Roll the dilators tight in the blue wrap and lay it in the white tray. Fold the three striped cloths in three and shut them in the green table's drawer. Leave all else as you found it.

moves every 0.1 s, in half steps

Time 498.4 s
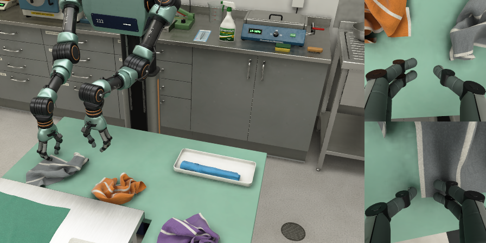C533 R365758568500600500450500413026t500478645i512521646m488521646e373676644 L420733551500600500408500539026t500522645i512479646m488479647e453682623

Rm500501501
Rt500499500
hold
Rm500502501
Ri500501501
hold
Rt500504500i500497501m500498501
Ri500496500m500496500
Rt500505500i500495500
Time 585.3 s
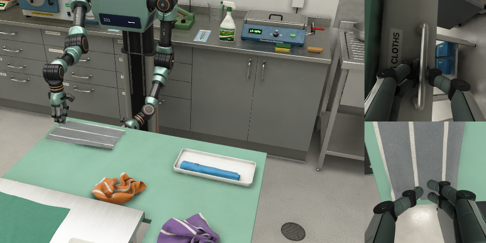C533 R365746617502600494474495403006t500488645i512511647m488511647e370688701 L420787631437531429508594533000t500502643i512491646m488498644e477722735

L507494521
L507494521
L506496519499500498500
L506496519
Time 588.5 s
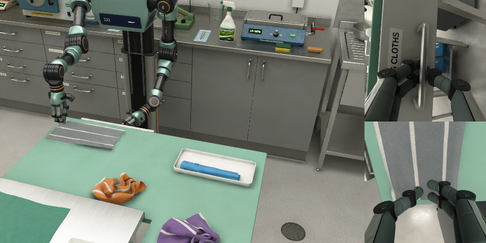C533 R365746617502600494475495403006t500488645i512511647m488511647e370688701 L426787651437531429509594533000t500501643i512492646m488498644e481720754

L503494518
L503494518
L504494520
L504494520
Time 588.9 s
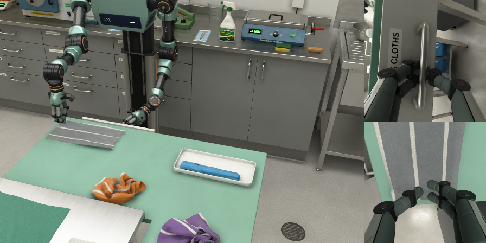C533 R365746617502600494475495403006t500488645i512511647m488511647e370688701 L427787653437531429509594533000t500501643i512492646m488498644e482720756

L504494520
L504494520
L503494518
L504494520
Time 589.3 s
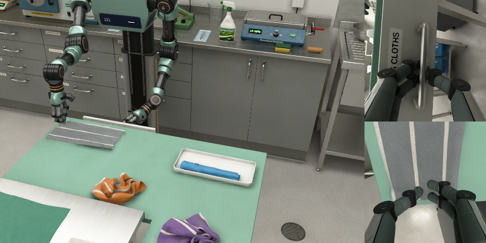C533 R365746617502600494475495403006t500488645i512511647m488511647e370688701 L428787655437531429509594533000t500501643i512492646m488498644e482719758

L504494520
L504494520
L503494518
L503494518
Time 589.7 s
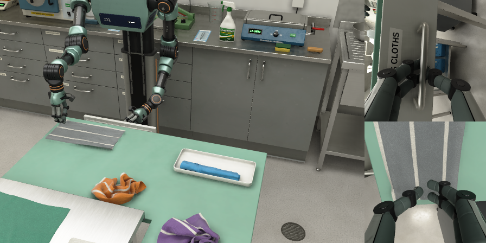C533 R365746617502600494475495403006t500488645i512511647m488511647e370688701 L428787658437531429509594533000t500501643i512492646m488498644e483719760

L504494520
L504494520
L504494520
L504494520
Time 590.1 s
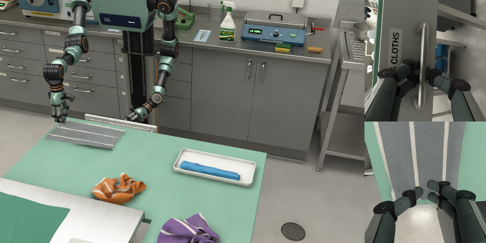C533 R365746617502600494475495403006t500488645i512511647m488511647e370688701 L429787660437531429509594533000t500502643i512492646m488498644e483718762

L504494520
L503494518
L503494518
L504494520
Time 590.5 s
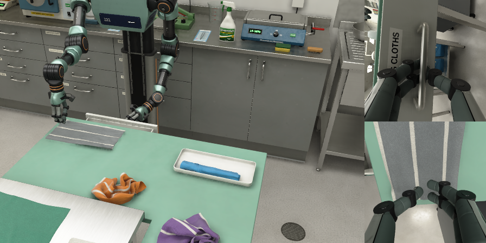C533 R365746617502600494475495403006t500488645i512511647m488511647e370688701 L430787663437531429509594533000t500501643i512492646m488498644e483717764

L504494520
L504494520
L503494518
L504494520
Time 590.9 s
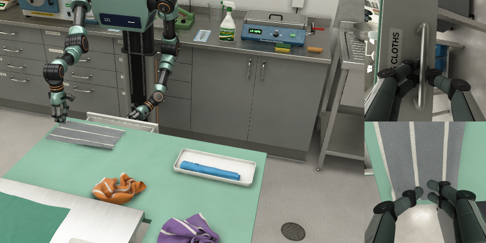C533 R365746617502600494475495403006t500488645i512511647m488511647e370688701 L430787665437531429509594533000t500501643i512492646m488498644e484717766

L504494520
L504494520
L503494518
L502494518
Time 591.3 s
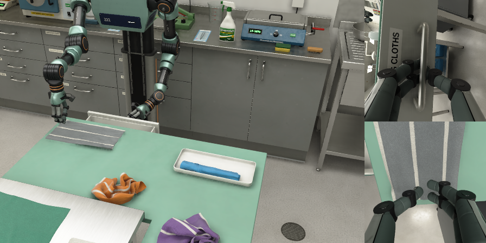C533 R365746617502600494475495403006t500488645i512511647m488511647e370688701 L431787668437531429509594533000t500501643i512492646m488498644e484716767

L502494520
L504494520
L504494520
L503494518
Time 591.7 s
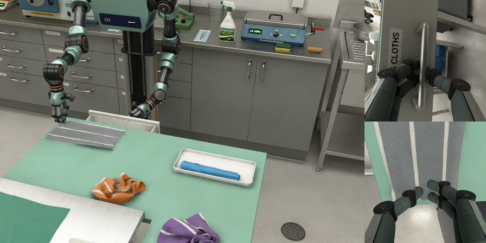C533 R365746617502600494475495403006t500488645i512511647m488511647e370688701 L432787670437531429509594533000t500501643i512492646m488498644e485715769

L503494518
L504494520
L502494520
L502494520
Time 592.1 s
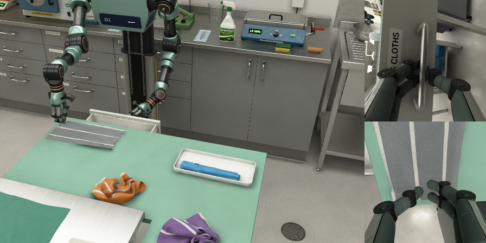C533 R365746617502600494475495403006t500488645i512511647m488511647e370688701 L432787672437531429509594533000t500501643i512493646m488498644e485714771

L504494520
L504494520
L502494520
L502494518
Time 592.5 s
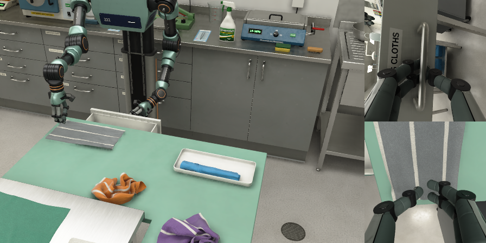C533 R365746617502600494475495403006t500488645i512511647m488511647e370688701 L433787675437531429509594533000t500501643i512493646m488498644e486713773

L503494518
L503494518t500480487
L502494520
L502494520
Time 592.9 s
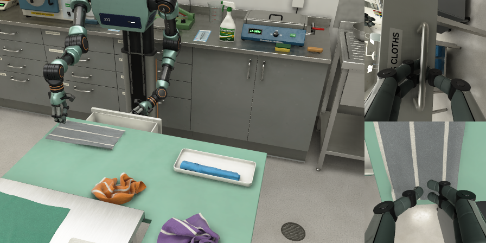C533 R365746617502600494475495403006t500488645i512511647m488511647e370688701 L434787677437531429509594533000t500501643i512493646m488498644e486712774

L502494520
L502494520
L502494520
L502494518
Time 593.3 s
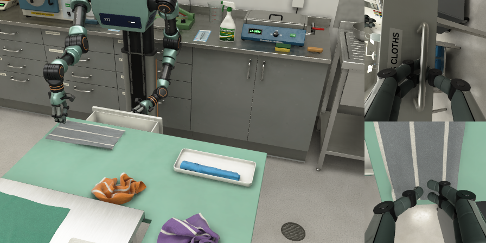C533 R365746617502600494475495403006t500488645i512511647m488511647e370688701 L434787680437531429509594533000t500501643i512493646m488498644e486711776

L502494518
L502494520
L502494520
L502494520
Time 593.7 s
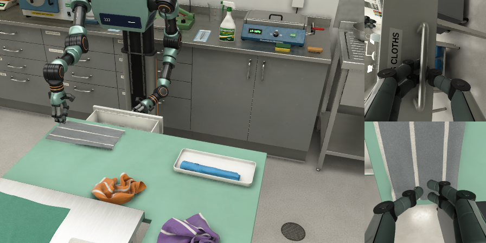C533 R365746617502600494475495403006t500488645i512511647m488511647e370688701 L435787682437531429509594534000t500501643i512493646m488498644e487711777

L502494518
L502494518
L502494520
L502494520
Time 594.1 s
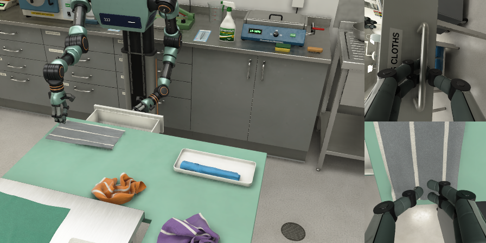C533 R365746617502600494475495403006t500488645i512511647m488511647e370688701 L436787685437531429509594533000t500501643i512493646m488498644e487710779

L502494520
L502494518
L502494520
L502494520
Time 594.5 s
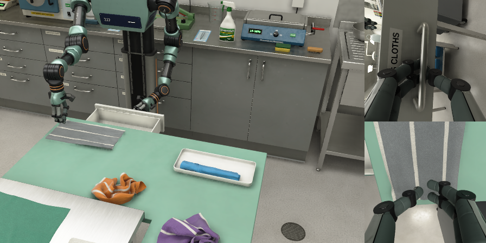C533 R365746617502600494475495403006t500488645i512511647m488511647e370688701 L436787687437531429509594533000t500501643i512493646m488498644e488709780

L502494520
L501494516
L500494515
hold
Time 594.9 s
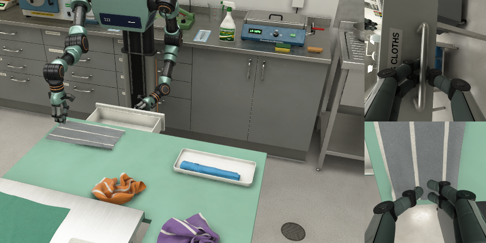C533 R365745617502600494475495403006t500488645i512511647m488511647e370688701 L437787689437531429509594533000t500501643i512493646m488498644e488708781

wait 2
Lt500488493i500510495m500508496
L497494505t500499500i500501500m500501500
Lt500501500i500499500m500499500
Lt500502500i500497500m500498500
Lt500503499i500496499m500497499
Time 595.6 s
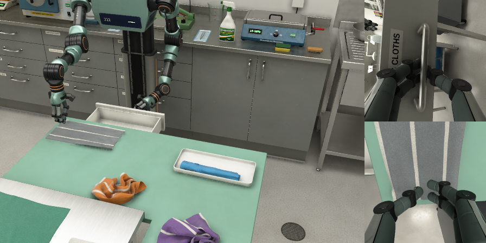C533 R365745617502600494475495403006t500488645i512511647m488511647e370688701 L437786689437531429509594533000t500504644i512491647m488496645e488708781

Lt500508500i500493500m500492501
L501498502t500520501i500484500m500484502
Lt500520501i500486500m500484502
Lt500512501i500493500
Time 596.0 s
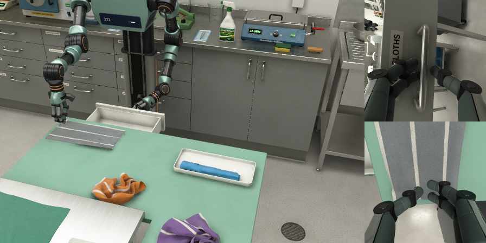C533 R365745618502600494475495403006t500488645i512511647m488511647e370688700 L437786690437531429509594533016t500517645i512481646m488486646e488708781

hold
Lm500497500
hold
hold
L503496503
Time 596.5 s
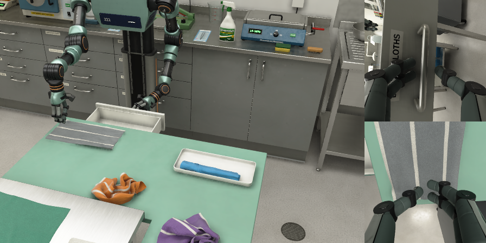C533 R365745617502600494475495403006t500488645i512511647m488511647e370688700 L437786690437531429509594533030t500524645i512477646m488478646e488708781

L506496506
L510494512
L514492517
L516492518
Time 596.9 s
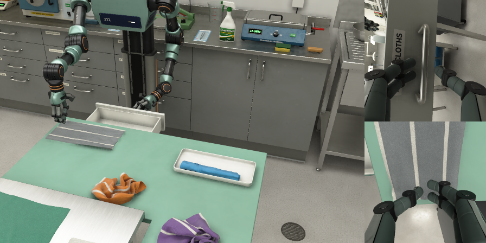C533 R365745617502600494475495403006t500488645i512511647m488511647e370688700 L439785692437531429509594533030t500524645i512477646m488477646e490706783

L516492518
L516492518
L516492518
L510494514500500500500
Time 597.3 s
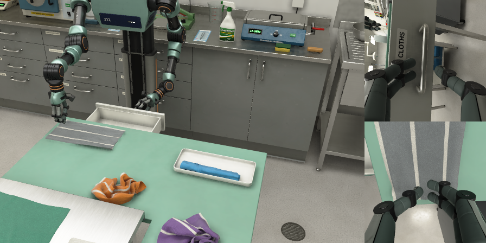C533 R365745617502600494475495403006t500488645i512511647m488511647e370688700 L443784695437531429509594533030t500524645i512477646m488477646e492704785

L507496510
hold
hold
hold
